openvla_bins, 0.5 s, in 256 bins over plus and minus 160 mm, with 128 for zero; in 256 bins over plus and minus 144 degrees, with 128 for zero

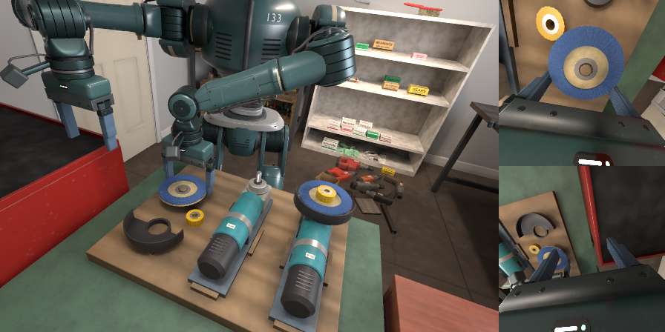R -316 -58 520, -9 83 55, -92 -27 27, 90. L -152 42 658, -10 84 54, -92 -28 26, 105. Base. Camera 1292, 10 -83 -54

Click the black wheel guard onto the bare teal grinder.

128 128 128 128 128 128 209 130 108 115 128 128 128 219 128 128 128
